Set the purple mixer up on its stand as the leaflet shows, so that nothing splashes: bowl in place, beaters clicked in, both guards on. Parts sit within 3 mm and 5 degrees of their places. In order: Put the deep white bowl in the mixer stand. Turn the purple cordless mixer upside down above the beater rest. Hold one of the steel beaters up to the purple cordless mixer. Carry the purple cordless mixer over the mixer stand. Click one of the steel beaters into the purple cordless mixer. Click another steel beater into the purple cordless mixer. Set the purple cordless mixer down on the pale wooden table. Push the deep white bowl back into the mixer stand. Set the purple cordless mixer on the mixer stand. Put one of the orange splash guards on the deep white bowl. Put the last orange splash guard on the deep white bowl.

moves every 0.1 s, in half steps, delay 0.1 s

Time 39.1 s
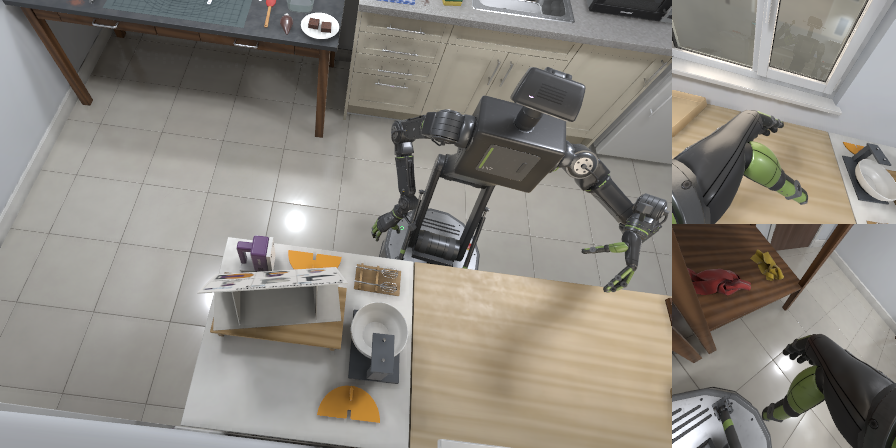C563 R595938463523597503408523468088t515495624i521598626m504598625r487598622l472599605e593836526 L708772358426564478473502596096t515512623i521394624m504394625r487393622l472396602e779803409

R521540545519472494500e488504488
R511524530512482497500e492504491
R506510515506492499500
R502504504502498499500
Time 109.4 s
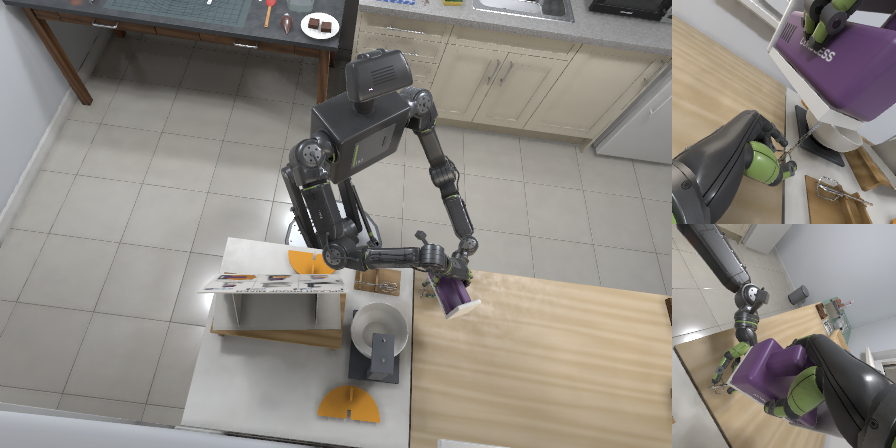C563 R615824365507597478595501532070t516503624i522588626m505588625r488588622l473585609e526809382 L612862371410533472470500595014t515473624i515432626m506456574r490460566l478461559e628835478

R498500504
R499502502t502552488
hold
hold
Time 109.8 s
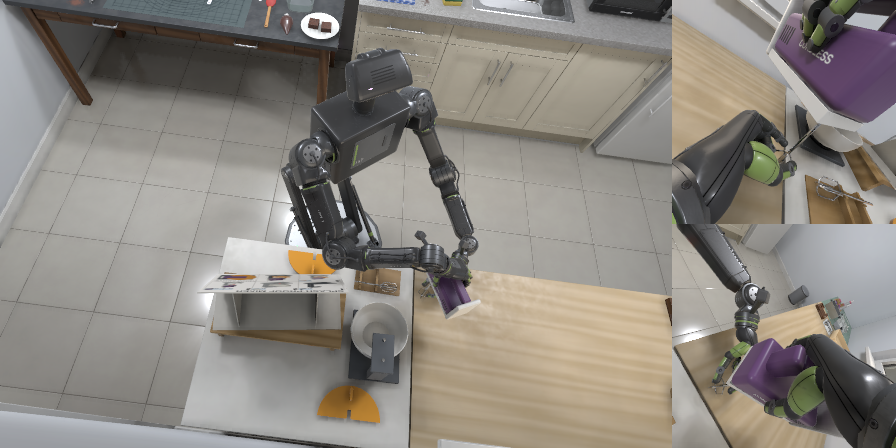C563 R616824365507597478595501532070t516503624i522588626m505588625r488588622l473585609e526810382 L612862371410533472470500595014t515473624i515432626m506456574r490460566l478461559e628835478

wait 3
L497498501t501495500i501506500
L496498498
Lt500495500i501506500
Lt500496500i501506500
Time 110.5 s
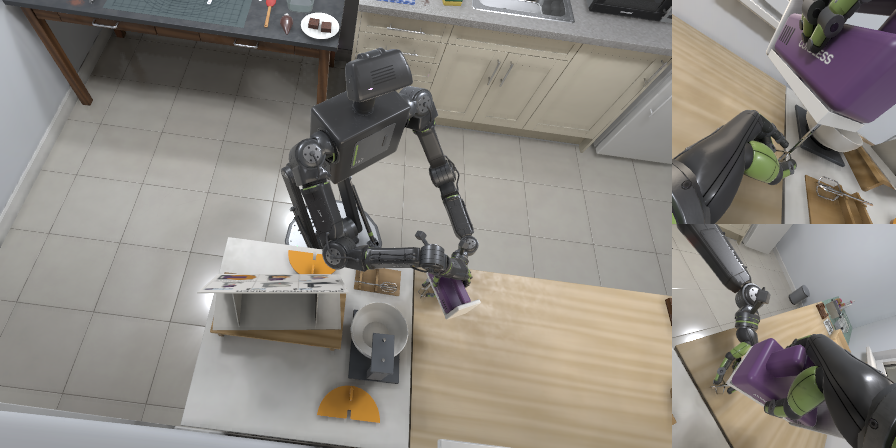C563 R616824365506597478595501532070t516503624i522588626m505588625r488588622l473585609e526809382 L612862371410533472470500595007t515469624i516437626m506456574r490460566l478461559e628835477

Lt499496500i500506500
Lt500498500i501506500
L499498502t500501500i501507500
Lt501494498i501507497
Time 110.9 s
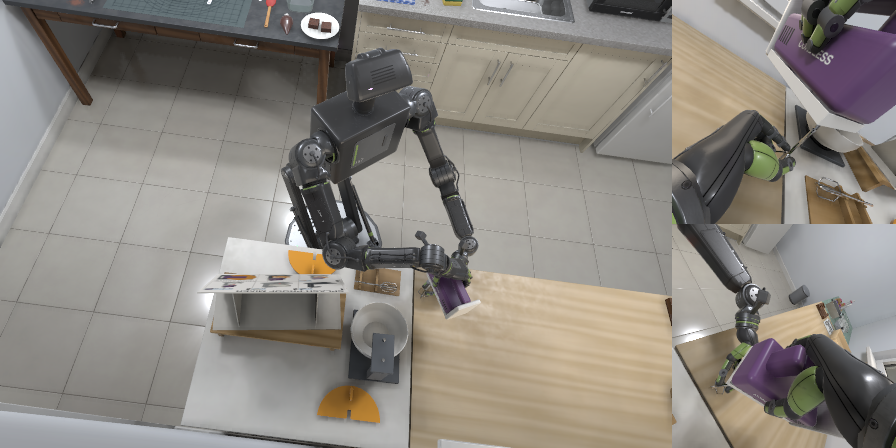C563 R615824365506597478595501532070t516503624i522588626m505588625r488588622l473585609e526809382 L612862371410533472470500595003t515467625i516443627m506456574r490460566l478461559e628835477

Lt501491497i501509496m500500498r500499498l501499499
Lt501488497i501510496m500500497l501499498
Lt500488497i501511497m500500497r500500497
R499502502 Li502512497m500500497r500500497l500500498
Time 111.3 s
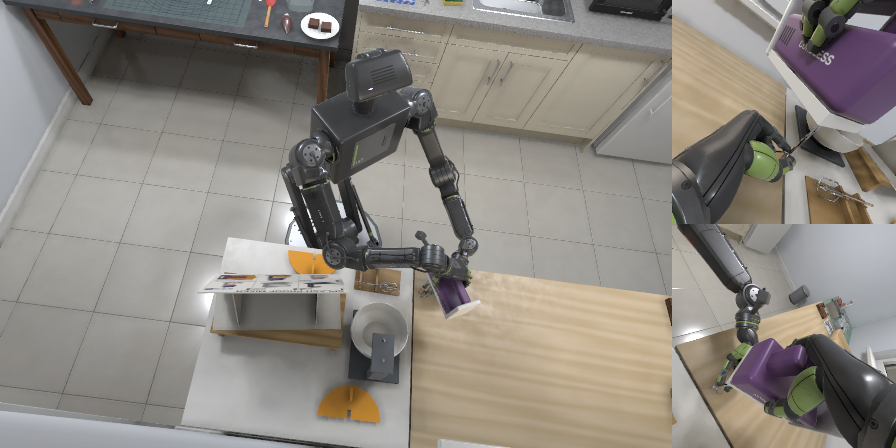C563 R615824365506597478595501532070t516503624i522588626m505588625r488588622l473585609e526809382 L612862371410533472470500595000t516466624i516445626m506456572r490459564l479460558e628835477

R499504502497500496500 Lt500487496i502513495l500500498
R500510500496500494500 Lt501486496i503514495m500500498r500499498
R500514500495500493500 Lt501485495i502515494m500500498r500499498l500500498
R500514500495500493500t503552488i498471496 Lt501484495i502516494
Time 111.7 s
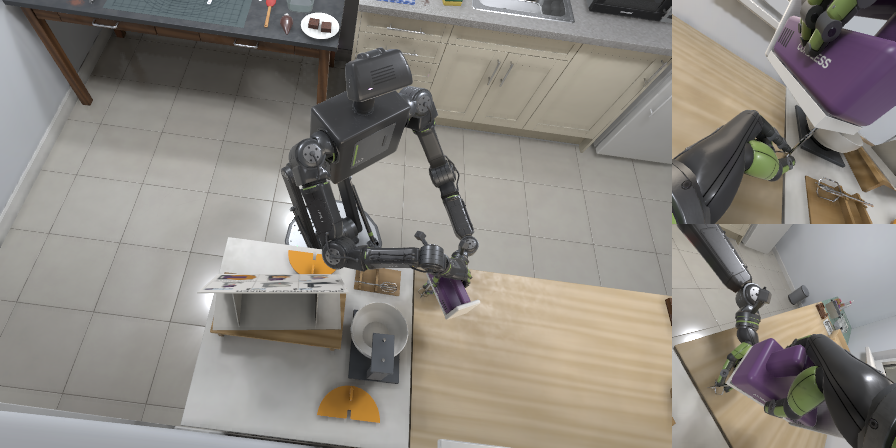C563 R616825365508597477595499532070t516503624i522587626m505588625r488588622l473585609e525811382 L612862371410533472470500595000t515465624i517445626m506456569r490459562l479460556e628835477

R500520500 Lt501483494i502517493l500499499
R501524498496500496500 Lt502482494i504518493m500500499r500500499
R499526497496500496500 Li504520492l500499499
Ri499473497m499485498r500493500 Lt502481493i503521491m500500498r500500498
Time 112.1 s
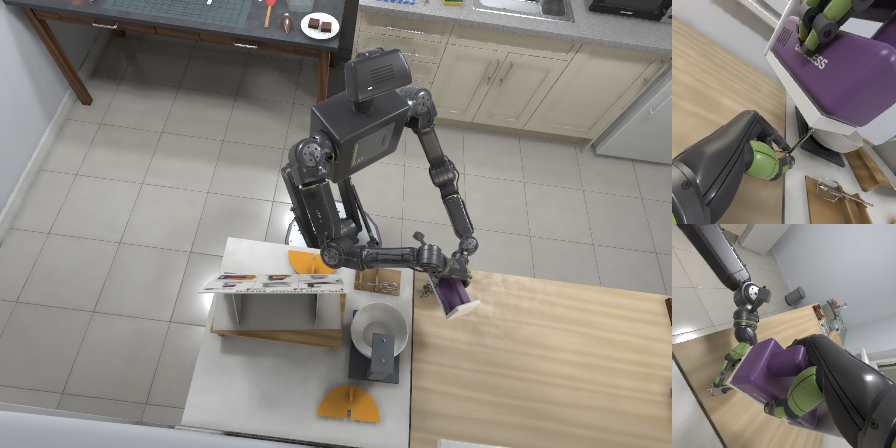C563 R616827365510596476595498532070t515503624i521587626m505588625r488588622l473585609e524812382 L612862371410533472470500595000t515464624i521446626m506456568r490459560l478459554e628835477

Lt503480492i499520490
hold
Lt506478491i504522490m500499499r500499499l501500499
Lt506476491i504522490
R498514499496500498500 Lt506475490i505523489m500499499r500499499
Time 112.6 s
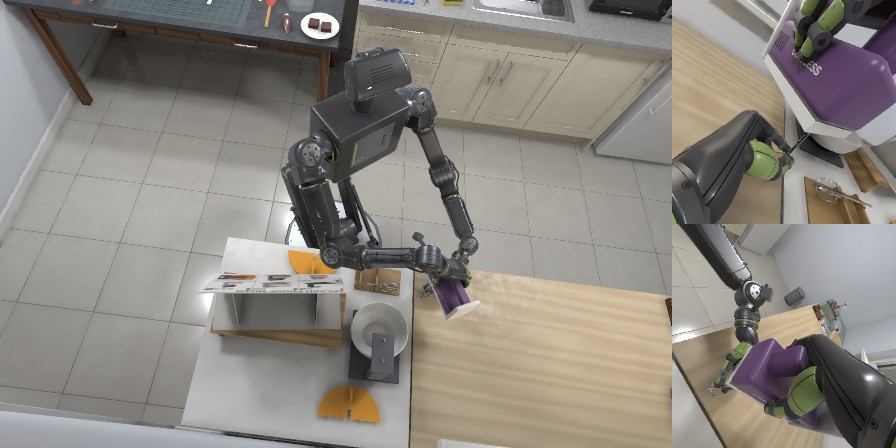C563 R616827365510596476595498532070t515503624i521587626m504588625r488588622l473585609e524812382 L612861371410533472470500595000t514464624i517447626m506455565r490458558l479459553e628835477

R498510499498500499500 Lt506474489i505524488m500500499l500500499
R497502501499500502500
R495496502501500503500 Lt505472488i505526487m500500498r499499499l500499499
R495488502501500503500
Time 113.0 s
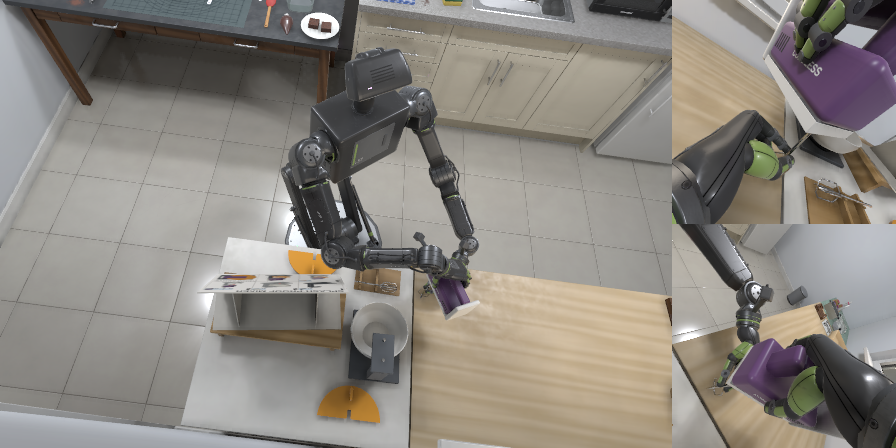C563 R616827365507597477595500532070t516503624i521588626m504588625r488588622l472585609e525811382 L612861370410533472470500596000t515464624i517448625m506455564r490457557l478459552e628835477

R496482503
R498480504 L498502504
R498478504 L498500504
L497500505t506472487r500500499l500500499
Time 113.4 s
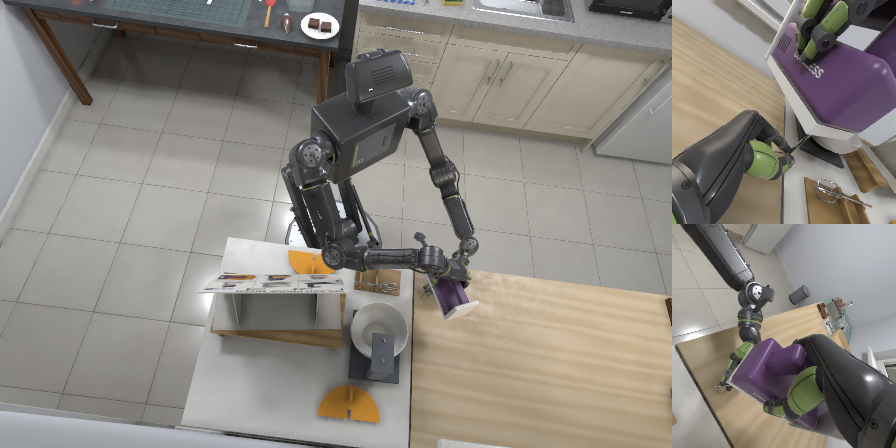C563 R615826365507597478595501532070t517504624i521588626m504588626r488588622l472585609e525810382 L612861370410533472470500595000t514463624i517448626m506455563r490457557l478458552e628835477

hold
hold
hold
Rt500551488i500471496m501484497
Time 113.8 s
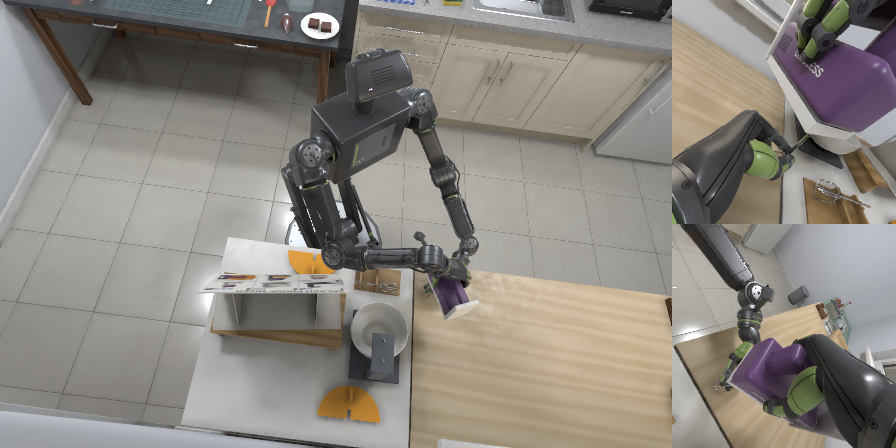C563 R615825365507597477595500532070t517504624i521588626m504588626r488588622l472584609e525810382 L612860370410533472470500595000t515463624i517447626m506455563r490457556l478458551e628835478

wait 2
Lt502486495i502514494
Rt499552488i499472496 L496504504t499500500i500501500
Lt500502500i500498500
R498488504 Lt500504500i500496500
